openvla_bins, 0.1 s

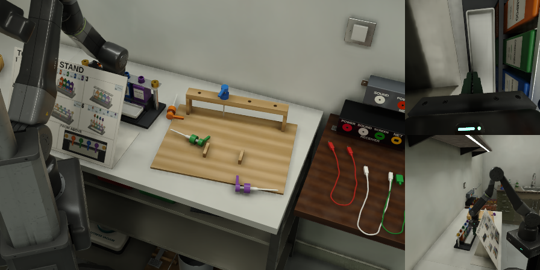R -313 -97 1887, -13 69 71, 42 -61 67, 2. Base. Camera 2095, 1 -74 -67

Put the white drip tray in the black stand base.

128 129 129 128 128 128 9 128 128 128
